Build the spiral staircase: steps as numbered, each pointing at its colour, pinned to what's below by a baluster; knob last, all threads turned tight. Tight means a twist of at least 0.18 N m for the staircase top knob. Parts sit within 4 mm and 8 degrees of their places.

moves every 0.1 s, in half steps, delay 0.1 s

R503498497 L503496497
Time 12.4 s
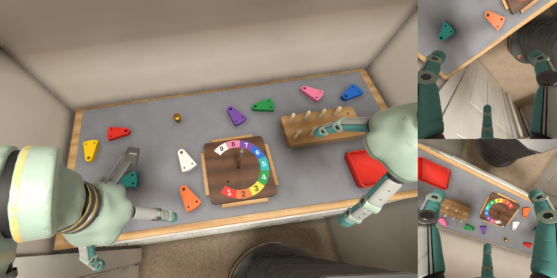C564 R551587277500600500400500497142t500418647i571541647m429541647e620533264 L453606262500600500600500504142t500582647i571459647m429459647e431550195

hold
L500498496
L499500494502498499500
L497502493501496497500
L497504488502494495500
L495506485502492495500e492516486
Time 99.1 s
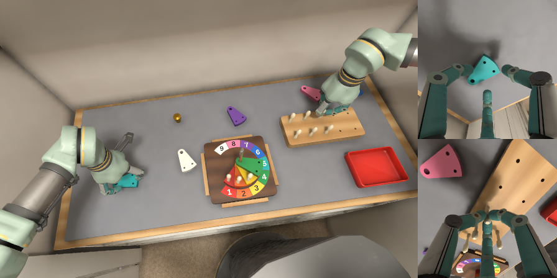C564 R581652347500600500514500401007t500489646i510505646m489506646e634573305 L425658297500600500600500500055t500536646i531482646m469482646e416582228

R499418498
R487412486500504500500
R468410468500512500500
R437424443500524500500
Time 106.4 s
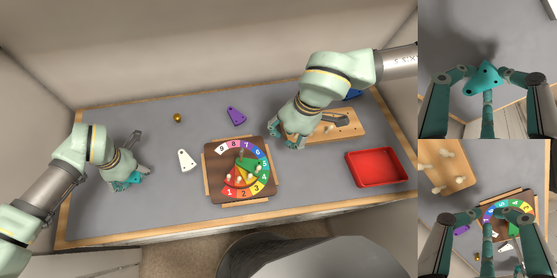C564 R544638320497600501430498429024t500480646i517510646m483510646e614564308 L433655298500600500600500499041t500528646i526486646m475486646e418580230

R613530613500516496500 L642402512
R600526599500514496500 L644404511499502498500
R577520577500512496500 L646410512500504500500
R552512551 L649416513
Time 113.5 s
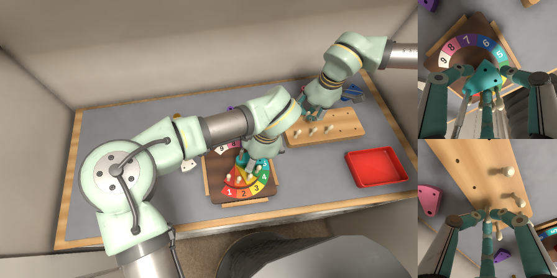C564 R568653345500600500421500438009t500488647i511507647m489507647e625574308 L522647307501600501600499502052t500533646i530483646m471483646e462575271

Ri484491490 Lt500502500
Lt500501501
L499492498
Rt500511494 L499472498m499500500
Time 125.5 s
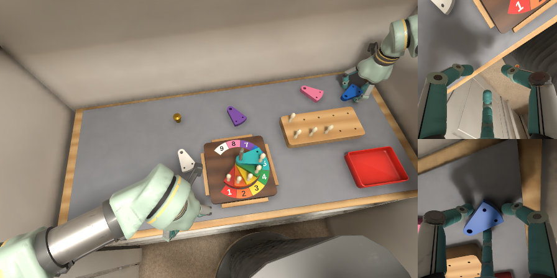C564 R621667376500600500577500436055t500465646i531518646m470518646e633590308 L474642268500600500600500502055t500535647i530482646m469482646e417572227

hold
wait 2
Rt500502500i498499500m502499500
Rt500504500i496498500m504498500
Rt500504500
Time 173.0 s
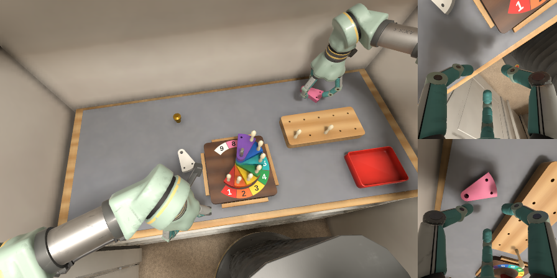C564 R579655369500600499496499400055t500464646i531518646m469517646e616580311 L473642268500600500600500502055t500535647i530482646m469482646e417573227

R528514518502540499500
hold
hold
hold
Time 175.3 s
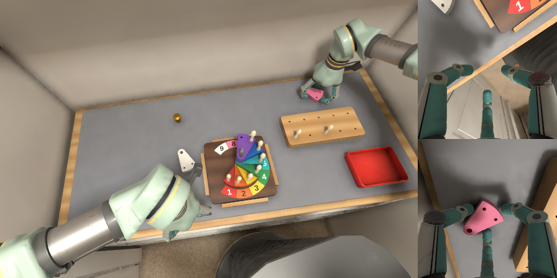C564 R585667374500600500466500406052t500466646i530517646m471517646e615589312 L474642268500600500600500501055t500535647i530482646m469482646e417573227

Rt500504500i496498500m504498500
Rt500504500m504498500
Rt500499500i496498500m501499500
Rt500504498i495497498m505497498
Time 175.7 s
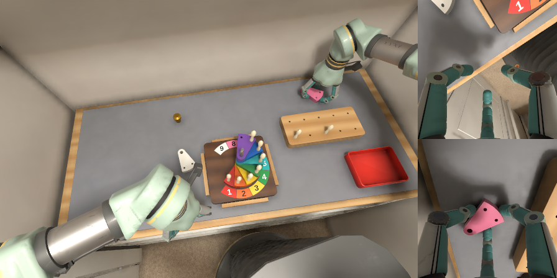C564 R585667374500600500466500406045t500470647i527516646m474515647e615589312 L473642268500600500600500502055t500535647i530482646m469482646e417573227

Rt500509497i489493496m512493496
Rt500515495i486491494m516490493
hold
hold
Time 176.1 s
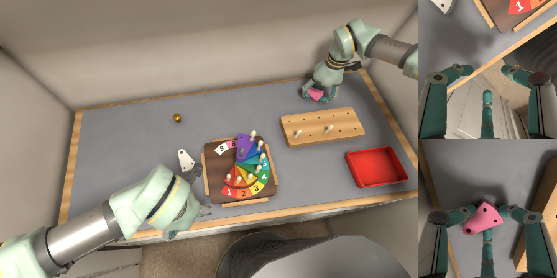C564 R585667374500600500466500406041t500470646i524515646m476514646e615589312 L473642268500600500600500502055t500535647i530482646m469482646e417573227

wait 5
R499484494500498500500
R497460493500496500500
R480434480501478502500i488490495m513490494
R453414460501452502500
R423404438500424500500
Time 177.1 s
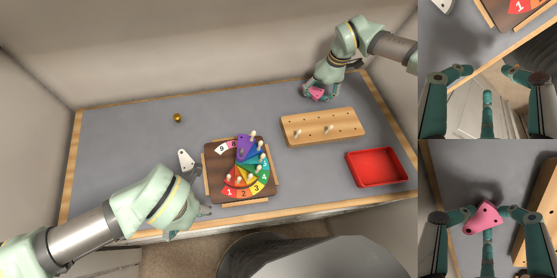C564 R584663373500600500469500405041t500470646i524515646m476514646e616586312 L474642268500600500600500502055t500535647i530482646m469482646e417573227

R406400424500406500500
R396402418500396500500
R393402415500392500500
R389406412500390500500
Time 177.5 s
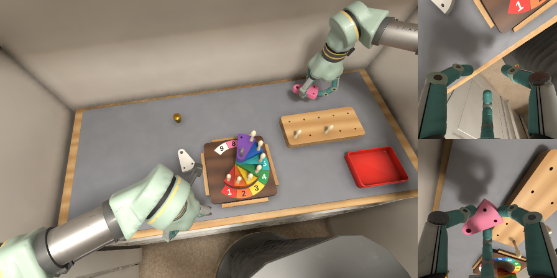C564 R571648363500600500514500401041t500470646i524514646m476514646e617574310 L473642268500600500600500502055t500535647i530482646m469482646e417573227

R389410412500390500500
R386416409500390500500
R383424408500390500500
R380432405500390500500m513489494
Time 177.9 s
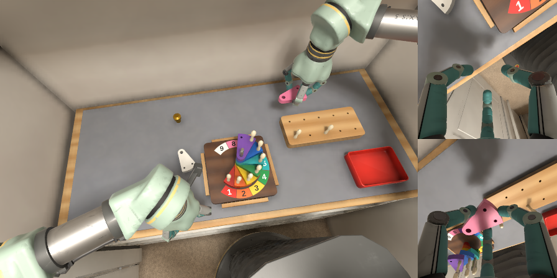C564 R553633350500600501568500427041t500470646i524514646m476514646e610563308 L473642268500600500600500502055t500535647i530482646m469482646e417573227

R378442402500390500500
R376450401500390500500
R376458401500390500500
R376464403500392500500
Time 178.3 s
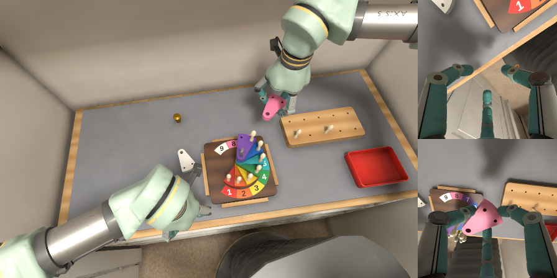C564 R533624335500600501598500479041t500470646i524514646m476514646e597556305 L473642268501600500600499502055t500535647i530482646m469482646e417573227

R380472405500398500500
R403490421500416500500
R436514446498444501500
R470526472498470501500t500513496i489490495m513489494
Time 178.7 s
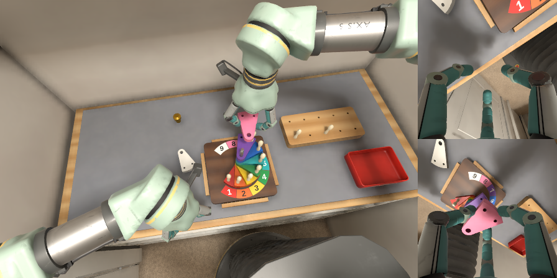C564 R513619320500600501593499536041t500470646i524514646m476514646e581552302 L473642268501600500600499502055t500535647i530482646m469482646e417573227

R491522489
R500510496
R503502497501500502500
R503498497
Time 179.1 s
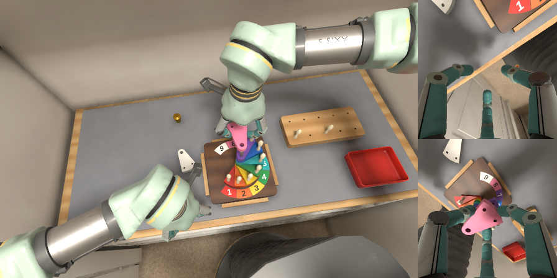C564 R509623317500600500588500548041t500470646i524514646m476513646e578555302 L473642268501600500600499502055t500535647i530482646m469482646e417572227

hold
hold
R503500501500496500500
R503504501499492503500
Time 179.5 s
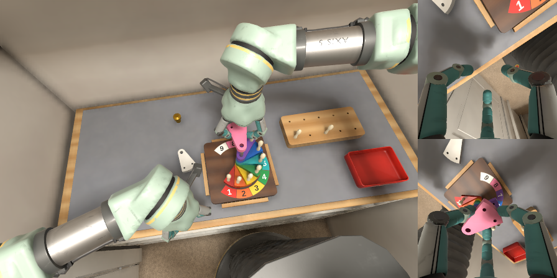C564 R509623316500600500588500547041t500470646i524514646m476513646e578555302 L473642268501600500600499502055t500535647i530482646m469482646e417573227

R502508499499488503500
R503508497499488503500
R503510497
R504510498498494501500
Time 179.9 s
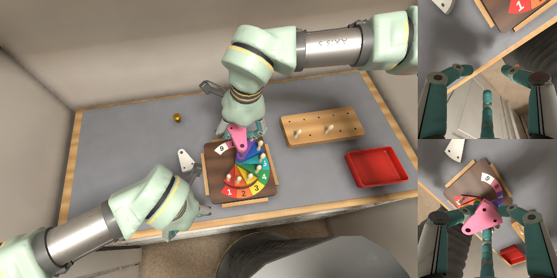C564 R509624317499600500585501553041t500470646i524514646m476513646e578556302 L473642268501600500600499502055t500535647i530482646m469482646e417573227

R504512498
R504512498t500514495i490490495m512489494
R504512498
R502512499
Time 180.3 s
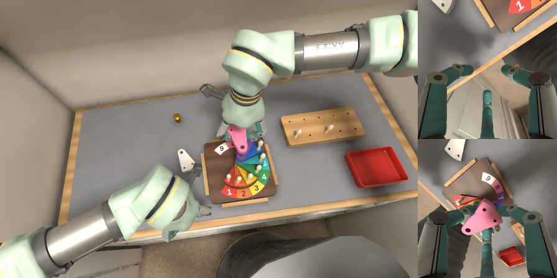C564 R509627317499600499584502554041t500470646i524513646m476513646e579557303 L473642268501600500600499501055t500535647i530482646m469482646e417573227

R502512499
R504512498
R504512498
R504510498
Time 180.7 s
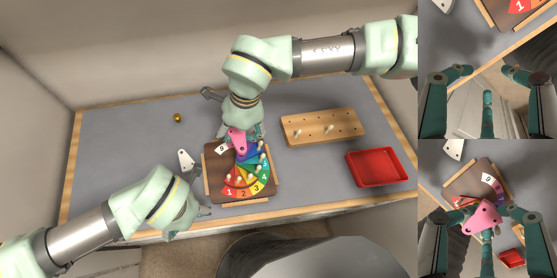C564 R509629317499600499584502554041t500470646i524513646m476513646e578559304 L473642268501600500600499502055t500535647i530482646m469482646e417573227

hold
R502502499
hold
hold
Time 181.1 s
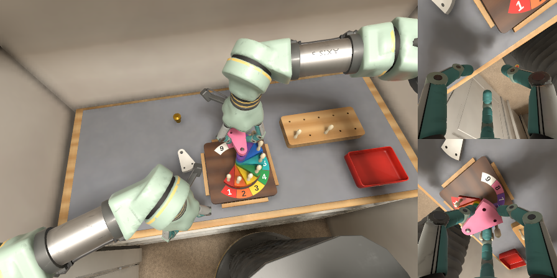C564 R509630317499600499584502554041t500470646i524513646m476513646e579559304 L473642268501600500600499501055t500535647i530482646m469482646e417573227

hold
R503510497
R503524497m511488494
R503532497e494516505
R502530499
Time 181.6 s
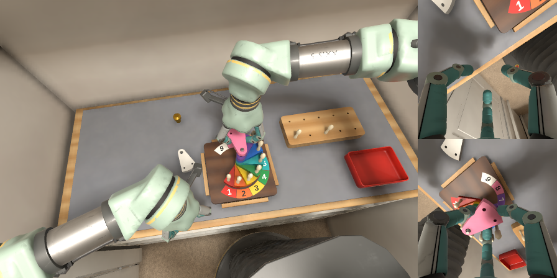C564 R509632317499600499584502554041t500470646i524513646m476513646e578560304 L473642268501600500600499502055t500535647i530482646m469482646e417573227

R501520497
hold
hold
hold
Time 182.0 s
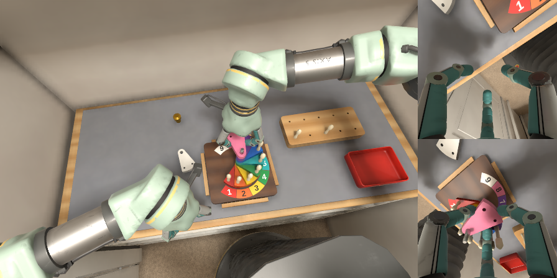C564 R509636317499600499584502554041t500470646i525513646m476513646e578562305 L473642268501600500600499502055t500535647i530482646m469482646e417572227

hold
Rt500507498i495495498m505494498
Rt500499500i499500500m501500500
Rt500498500i501501500m499501500
Rt500498500i502501500m498501500
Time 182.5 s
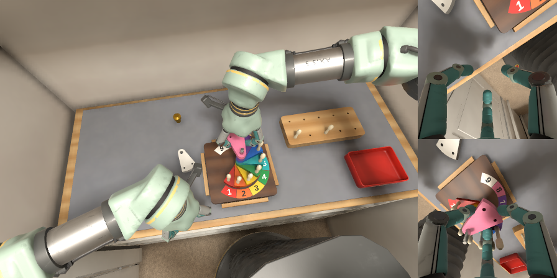C564 R509636317499600499584502554043t500468647i525514646m476514646e578562305 L473642268501600500600499502055t500535647i530482646m469482646e417572227

hold
hold
hold
hold
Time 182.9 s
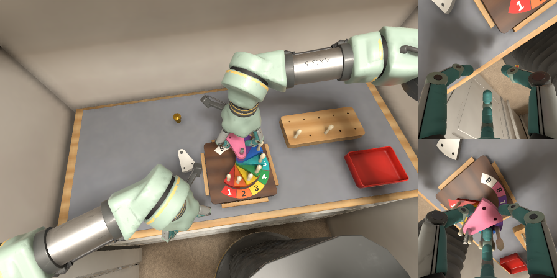C564 R509636316499600499584502554047t500467647i527514646m474515646e578562305 L473642268501600500600499502055t500535647i530482646m469482646e417572227

R504486500t500501500
R504466498
R504444498
R504428498i501501500m498500500
R516420506t500499500m498501500
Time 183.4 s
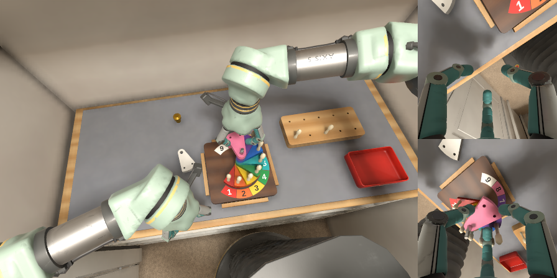C564 R509632317498600499584502554046t500468647i527514646m474515646e578560304 L473642268501600500600499502055t500535647i530482646m469482646e417572227

R540416519i501502500
R569436536502500499500
R597472554
R606516559
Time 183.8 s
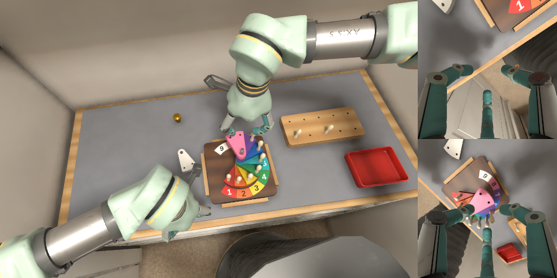C564 R513620319498600499584502554049t500467647i528516646m472516646e583553302 L473642268501600500600499502055t500535647i530482646m469482646e417572227

R601552557501500497500
R582566546
R561562532
R538542520
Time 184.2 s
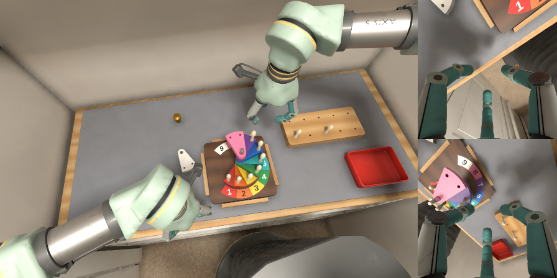C564 R529625328499600500584501554050t500467647i528516646m472516646e595555305 L474642268500600500600499501055t500535647i530482646m469482646e417572227

R521522508
R510508502
hold
hold
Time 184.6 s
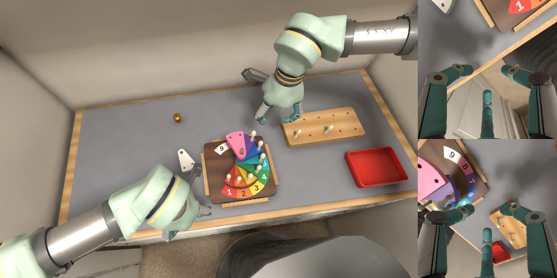C564 R534631331500600500584500554050t500467647i528516646m472516646e599558307 L473642268501600500600499502055t500535647i530482646m469482646e417572227

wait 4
R504498498
hold
hold
B500504496
B500513484
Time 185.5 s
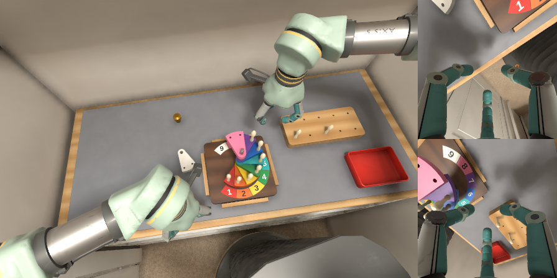C564 R534631331500600500584500554050t500467647i528516646m472516646e599559307 L473642268501600500600499501055t500535647i530482646m469482646e417572227

B501527467
L496500495500500500500 B502540450
L491500495 B504549438
L492500497 B504554432
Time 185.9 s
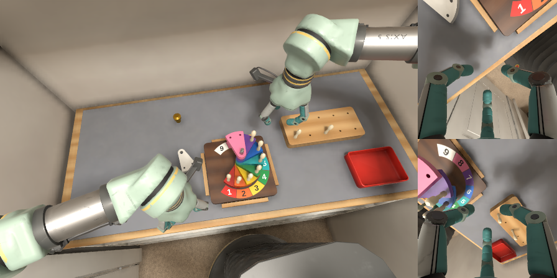C564 R538631330500600500589500545050t500467647i528516646m472516646e599559300 L471642273500600500600500491055t500535647i530482646m469482646e411572236

B504555431
B503551436
B503543445
B502532460
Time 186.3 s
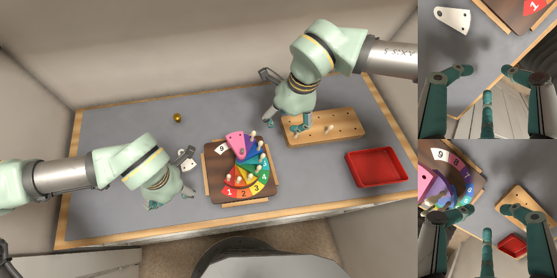C564 R540631326500600500596500527050t500467647i528516646m472516646e596559285 L464643283501600500596499472055t500535647i530482646m469482646e400572258

B501518477
hold
hold
hold
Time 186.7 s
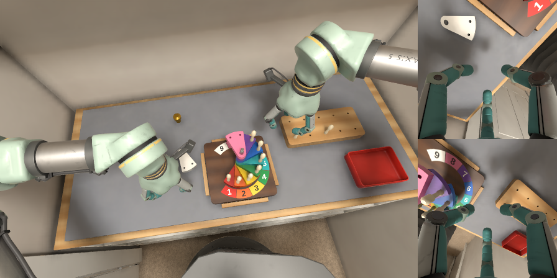C564 R542631325500600500598500521050t500467647i528516646m472516646e595559279 L463642287500600500594500467055t500535647i530482646m469482646e397572268

hold
hold
hold
hold
